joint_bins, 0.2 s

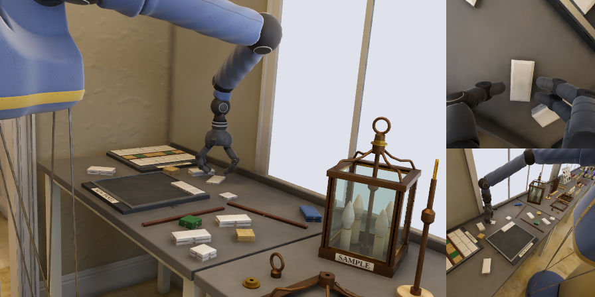R joints 79 29 -109 80 -65 -5 35, 827 -183 40, 0 0 -100, -28 96 0, 54, tips 0 -39 163, 15 37 164, -15 37 164. Torso joints 864. Base. Camera -726 -1179 553, 83 52 -22, 54 -84 6

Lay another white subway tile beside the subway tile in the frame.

126 127 128 125 129 128 128 90 128 128 128 128 128 128 128 128 128 128 128 128 128
